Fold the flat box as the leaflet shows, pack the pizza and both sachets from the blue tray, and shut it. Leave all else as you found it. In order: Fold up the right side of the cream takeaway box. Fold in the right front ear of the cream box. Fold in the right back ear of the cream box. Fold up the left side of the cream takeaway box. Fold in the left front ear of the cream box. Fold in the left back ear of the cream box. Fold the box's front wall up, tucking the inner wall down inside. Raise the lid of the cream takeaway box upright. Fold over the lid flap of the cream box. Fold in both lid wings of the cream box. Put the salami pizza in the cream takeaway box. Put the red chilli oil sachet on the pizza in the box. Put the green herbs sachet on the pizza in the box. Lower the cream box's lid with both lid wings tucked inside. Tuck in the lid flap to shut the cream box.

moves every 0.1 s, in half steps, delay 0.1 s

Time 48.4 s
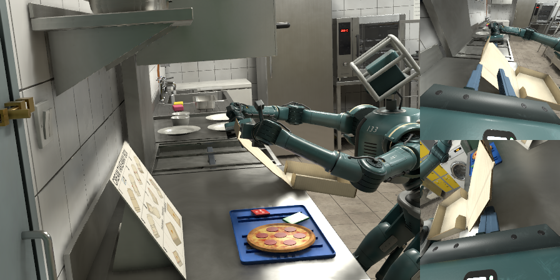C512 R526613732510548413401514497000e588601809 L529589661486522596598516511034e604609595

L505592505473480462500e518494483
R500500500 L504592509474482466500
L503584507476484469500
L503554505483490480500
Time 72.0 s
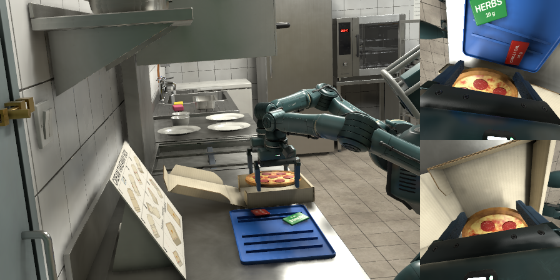C512 R542626675499600493600501508110e602571722 L546628635501600506400502493110e589572567

R512498576 L503498600
R510498545 L503498570
R508498514 L501498539
hold
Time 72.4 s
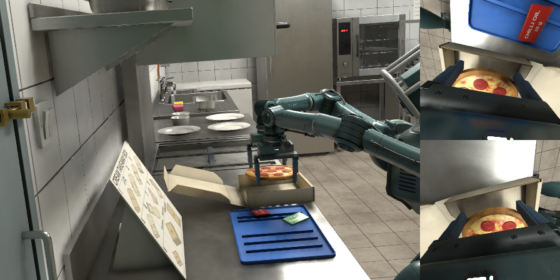C512 R544626690499600493600502508110e608577732 L547628651501600506400502493110e591577585

hold
R506496489 L497496514
hold
hold
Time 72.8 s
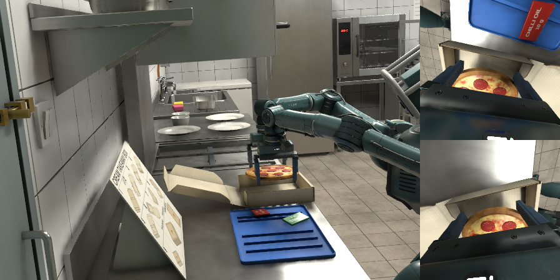C512 R544626691499600493600501507110e609577732 L547628651501600507400502494110e591577586

R506528489 L499530514
R508558489 L499560514
R508566489 L499566514
R508554489 L499552514
